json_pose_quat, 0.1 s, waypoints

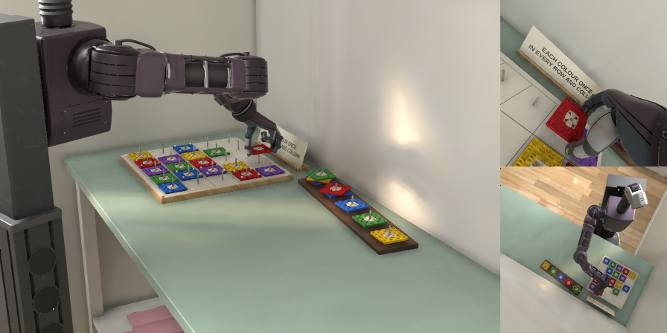R 603 -27 60, 0 0 -100, 93 -36 0, 55, tips 13 5 104, 20 72 105, 5 73 105, -8 35 50, -18 34 45. Base. Camera -774 -1384 717, 66 67 -34, 71 -70 -1
{"arm": {"position": [0.603, -0.027, 0.060], "rotation": [0.001, -0.824, -0.567, -0.002], "gripper": 0.055, "thumb": [0.013, 0.005, 0.104], "index": [0.020, 0.072, 0.105], "middle": [0.005, 0.073, 0.105], "ring": [-0.008, 0.035, 0.050], "little": [-0.018, 0.034, 0.045]}, "base": [0.000, 0.000, 0.000]}

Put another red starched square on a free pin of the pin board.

{"arm": {"position": [0.602, -0.027, 0.059], "rotation": [0.010, -0.819, -0.574, -0.015], "gripper": 0.041, "thumb": [0.012, 0.012, 0.104], "index": [0.020, 0.070, 0.105], "middle": [0.005, 0.069, 0.105], "ring": [-0.008, 0.034, 0.050]}}
